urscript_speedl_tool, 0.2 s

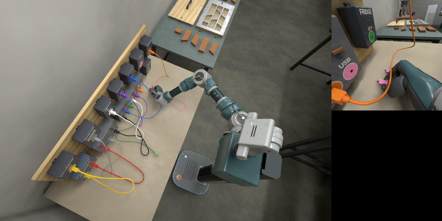R -12 1196 687, -57 77 28, 44 0 90, 0, tips 15 35 124, 16 57 125, 6 44 69, -10 40 61, -21 40 56. Base. Camera 1211, 8 91 40, 100 -9 0

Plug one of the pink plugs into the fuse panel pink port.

speedl(in_tool([-0.015, 0.000, -0.035, 0.00, 0.00, 0.00]), a=5)
rq_move(255)
set_thumb([0.000, 0.000, 0.000])
set_index([0.000, 0.000, 0.000])
set_middle([0.000, 0.001, -0.009])
set_ring([0.000, 0.002, -0.013])
set_little([-0.001, 0.000, -0.006])
set_base([0.000, 0.000, 0.00])
